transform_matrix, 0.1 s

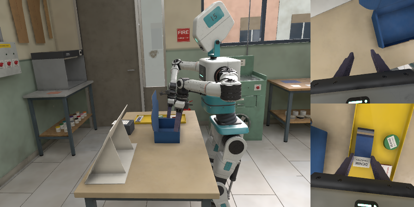R 372 -210 833, 17 -1 -98, -6 -100 0, 58. L 345 280 947, 17 -5 -99, -26 -97 0, 60. Base. Camera 448 1474 1427, 1 -96 -27, -100 0 -5
right matrix: 0.983 -0.059 0.174 0.372 -0.058 -0.998 -0.009 -0.210 0.174 -0.001 -0.985 0.833; gripper: 0.058
left matrix: 0.952 -0.258 0.166 0.345 -0.254 -0.966 -0.045 0.280 0.172 0.001 -0.985 0.947; gripper: 0.060
base: 0.000 0.000 0.000

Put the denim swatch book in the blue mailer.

right matrix: 0.983 -0.059 0.174 0.366 -0.058 -0.998 -0.009 -0.209 0.174 -0.001 -0.985 0.878; gripper: 0.055
